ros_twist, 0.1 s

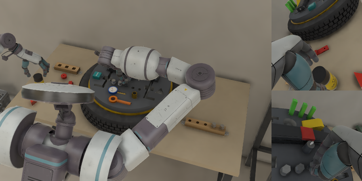R 679 -61 209, 1 -1 -100, 84 -55 1, 4, tips 24 40 153, 25 74 155, 9 56 78. L 641 473 130, 0 0 -100, -44 90 0, 68, tips 21 -14 153, 30 -102 155, 6 -103 154. Base. Camera -501 -511 1359, 68 23 -70, 32 -95 0

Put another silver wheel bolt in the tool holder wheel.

right_twist: {linear: {x: -0.004, y: -0.001, z: -0.024}, angular: {x: 0.00, y: 0.00, z: 0.00}}
right_gripper: {position: 0.000}
right_thumb: {thumb_x: 0.000, thumb_y: 0.000, thumb_z: 0.000}
right_index: {index_x: 0.000, index_y: 0.000, index_z: 0.000}
right_middle: {middle_x: 0.000, middle_y: 0.000, middle_z: 0.000}
left_twist: {linear: {x: -0.009, y: 0.002, z: -0.016}, angular: {x: -0.01, y: 0.02, z: -0.10}}
left_gripper: {position: 0.069}
left_thumb: {thumb_x: 0.000, thumb_y: 0.000, thumb_z: 0.000}
left_index: {index_x: 0.000, index_y: 0.000, index_z: 0.000}
left_middle: {middle_x: 0.000, middle_y: 0.000, middle_z: 0.000}
cmd_vel: {linear: {x: 0.000, y: 0.000}, angular: {z: 0.00}}
